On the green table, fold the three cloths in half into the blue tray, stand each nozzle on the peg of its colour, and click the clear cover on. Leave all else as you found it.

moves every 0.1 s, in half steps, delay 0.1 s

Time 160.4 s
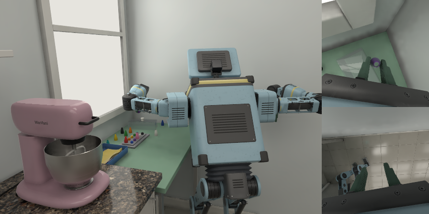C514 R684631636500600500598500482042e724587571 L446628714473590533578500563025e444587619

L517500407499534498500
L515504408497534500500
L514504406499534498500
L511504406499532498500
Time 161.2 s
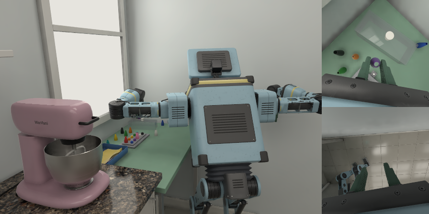C514 R684631636500600500598500482042e724586571 L452629674492591542598500519025e433588576

L499508412499524498500e515508401
L497508414499524498500e522506403
L497508414499524498500e529508406
L497506414500522500500
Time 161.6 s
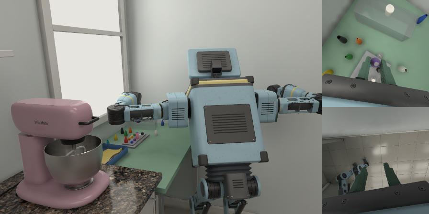C514 R684631636500600500598500482042e724587571 L452630654500591542600500501025e436590554

L497508414500522500500
L496508415500522500500e547508418
L494512419500522500500e549518424
L492516427500520500500
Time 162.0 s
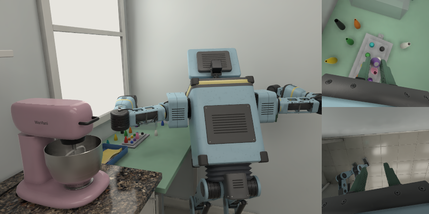C514 R684631636500600500598500482042e724587571 L451632633508590542598500481025e445591534

L490520441499516498500
L489520454497512500500
L491514467498508501500
L495510479500504500500
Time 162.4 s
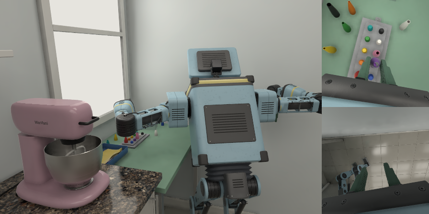C514 R684631636500600500598500482042e724586571 L449636619514591540595500469025e454594522

L496506491500502500500
hold
hold
hold
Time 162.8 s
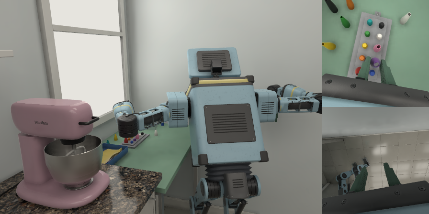C514 R684631636500600500598500482042e724586571 L448638616514591540594500466025e456594520

L502508499e501508502
L503518500
L504526499
L503530498
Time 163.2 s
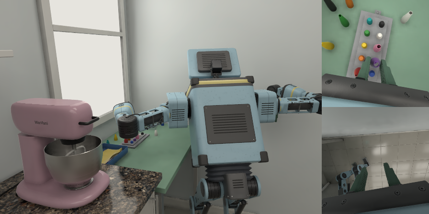C514 R684631636500600500598500482042e724587571 L449640616514591540594500467025e456595520

L502528499
L502522499
L502518499
L500516500e502508496
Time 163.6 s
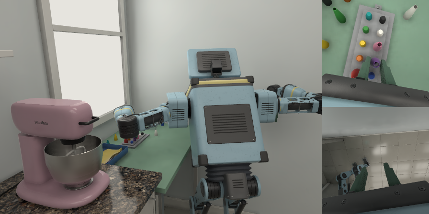C514 R684631636500600500598500482042e724587571 L449646616514591540594500467025e457595519

L500514500e502512499
L500514500e500504500
L500514500
L500514497
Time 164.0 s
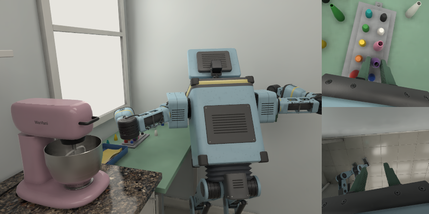C514 R684631636500600500598500482042e724587571 L449649616514590540594500467025e457596519

L500508497
hold
hold
L500502497500500500510
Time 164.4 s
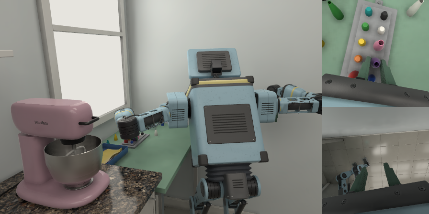C514 R684631636500600500598500482042e724587571 L449650616514590540594500467025e457596519

hold
hold
hold
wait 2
L500490500
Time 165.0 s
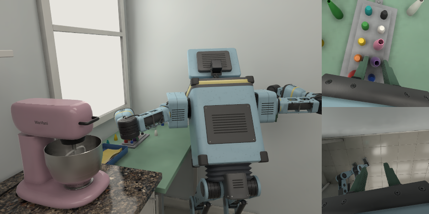C514 R684631636500600500598500482042e724587571 L449651616514590540594500467035e457596519

L500478500
L500464500e500498503
L498454501e498498504
L496450505500496500500e495496506
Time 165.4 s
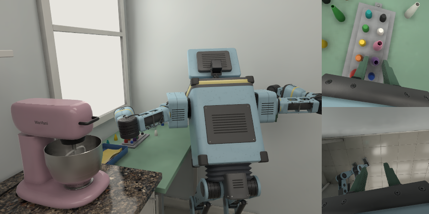C514 R684631636500600500598500482042e724587571 L449646616514591540594500467035e457596519

L495452511497492500500
L493468517497484500500
L489486525499478498500
L486494529498474497500
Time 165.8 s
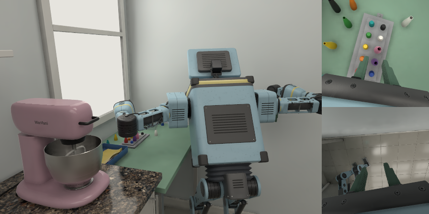C514 R684631636500600500598500482042e724587571 L448636618511591540596500473035e455594521

L485496530496470498503
L483498532496468498500e474492533
L482500533496468498500e474496533
L482500533496466498500e476490535
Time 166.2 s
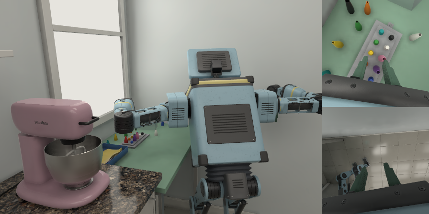C514 R684631636500600500598500482042e724586571 L445635624505592540600498492038e449591527

L483498534497466500500e475490537
L483496534497468500500e475494540
L482498533496468498500e475492545
L483500532496466498500e477494541
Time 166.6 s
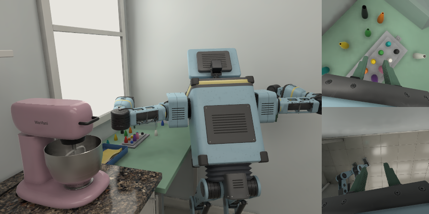C514 R684631636500600500598500482042e724587571 L441635632495593537598497520038e444589536

L483498532496466498500e478498545
L483496532496466498500
L484498533494468499503
L483498534496468501500
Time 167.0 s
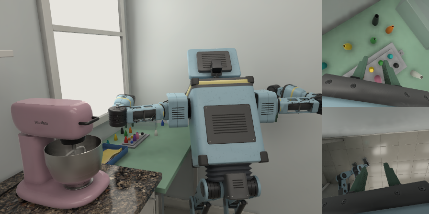C514 R684631636500600500598500482042e724587571 L437634639488594532589496545038e439588546

L483498532497466500500
L485498530496468498500
L485498530496468498500
L483498532496468498500
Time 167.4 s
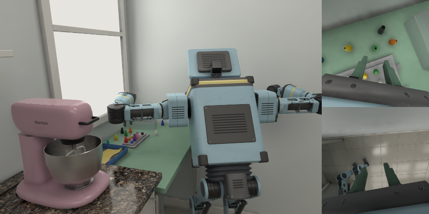C514 R684631636500600500598500482042e724587571 L433634646482595525575497566041e435588557

L483498532497468500500
L485498530497468500500
L485498530496468498500
L485498528496472498500
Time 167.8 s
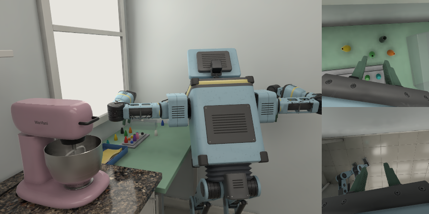C514 R684631636500600500598500482042e724587571 L430634653478596518556498583041e433588568

L487502526497476500500
L484512529497478500500
L479524532497480500500
L478532531498488501500
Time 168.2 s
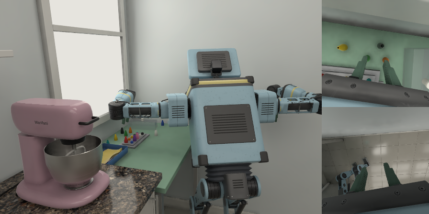C514 R684631636500600500598500482042e724587571 L427634660476597511539499592041e433589578

L481536526
L487528516
L491518511
hold
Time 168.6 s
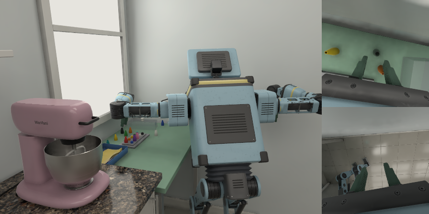C514 R684631636500600500598500482042e724587571 L422641665475597508534501594041e433590584

L498502501
hold
L500500500
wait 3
L501500502
hold
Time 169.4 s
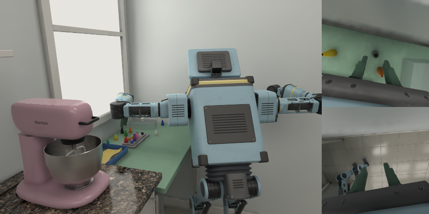C514 R684631636500600500598500482042e724587571 L422642666475596509534500594041e433590585

hold
hold
L497508500
L493516500
L488524501
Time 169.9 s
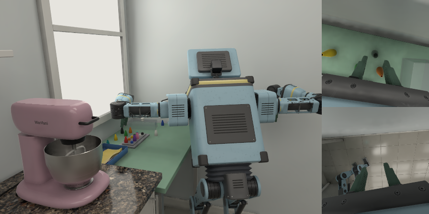C514 R684631636500600500598500482042e724587571 L422643666475596509534500594041e433591585

L490528503
L491530501
L492530503
L492530503
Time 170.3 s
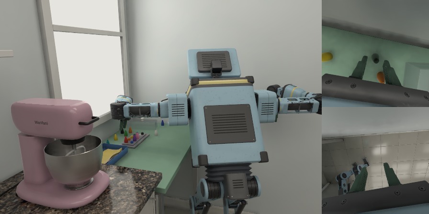C514 R684631636500600500598500482042e724587571 L420649666475596508534500594041e433591586

L492530503
L494524502
L497516500
L498508501
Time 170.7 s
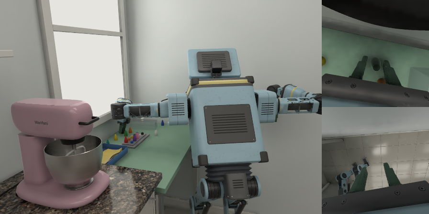C514 R684631636500600500598500482042e724587571 L418655667475597508534500594041e433592587

hold
hold
hold
L500500500500500500496
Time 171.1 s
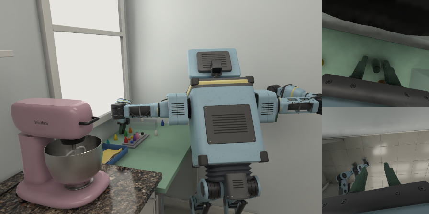C514 R684631636500600500598500482042e724587571 L418656667475596509534500594041e433593587

hold
L500500500500500500496
hold
L500500500500500500496
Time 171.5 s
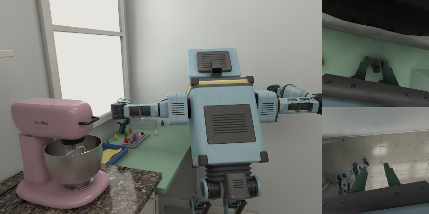C514 R684631636500600500598500482042e724587571 L418656667475596509534500594033e433593587

hold
L500500500500500500496
hold
L500500500500500500496
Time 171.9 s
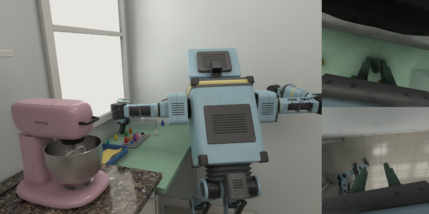C514 R684631636500600500598500482042e724587571 L418656667475596509534500594025e433593587

hold
L500500500500500500496
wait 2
L502492499
L504482499500500500505
L508468497
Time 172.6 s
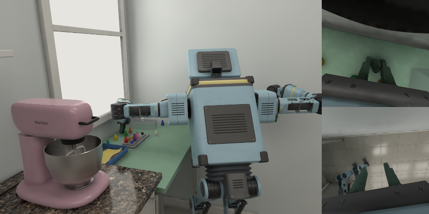C514 R684631636500600500598500482042e724587571 L418655667475596509534500594025e433593587

L510460497
L512454496
L513452493
L517452493
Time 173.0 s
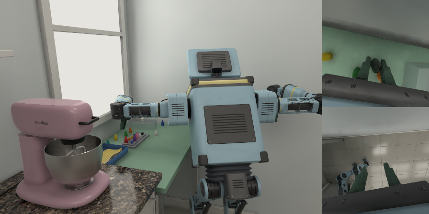C514 R684631636500600500598500482042e724587571 L420646666475596509534500594025e433591586

L522458489
L533470484
L546484475
L558494468
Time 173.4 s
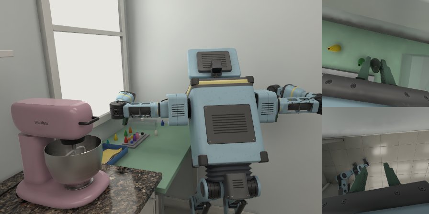C514 R684631636500600500598500482042e724587571 L427638663475596509534500594025e433590583

L568500461
L576502458
L577502457
L571504459
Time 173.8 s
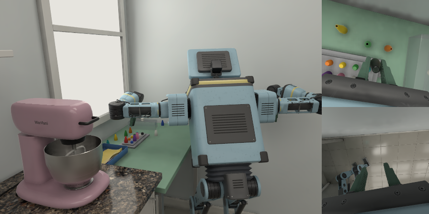C514 R684631636500600500598500482042e724587571 L442638655475596509534500594025e433589578

L563504465
L553502472
L543500477
L527502483499500498500
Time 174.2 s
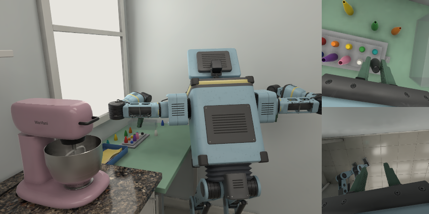C514 R684631636500600500598500482042e724587571 L455638648475596509534500594025e433588576

L517502490
hold
hold
L500500500
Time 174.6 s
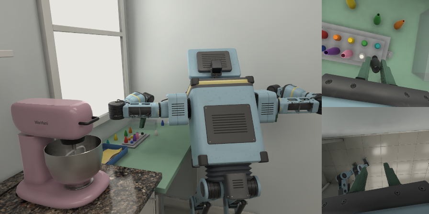C514 R684631636500600500598500482042e724587571 L458638646475596509534500594025e433588575

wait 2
L500508500
L501518502
L501528502
L501532502
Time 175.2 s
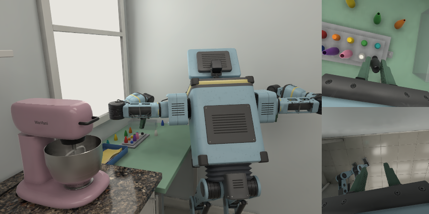C514 R684631636500600500598500482042e724587571 L458640646475596509534500594025e433588576

L501526502
L502522499
L500518500
L500516500
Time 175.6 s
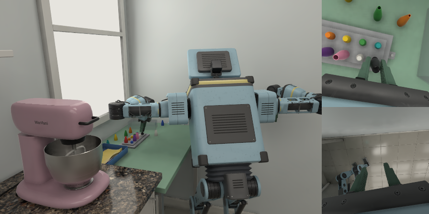C514 R684631636500600500598500482042e724587571 L459646646475596509534500594025e433589576

L500514500
L500514500
L500514500
L504514499
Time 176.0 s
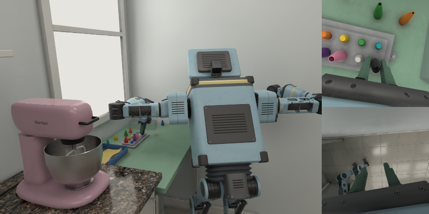C514 R684631636500600500598500482042e724587571 L458649646475596509534500594025e433589576

L504508499
hold
hold
L503502498499500498510
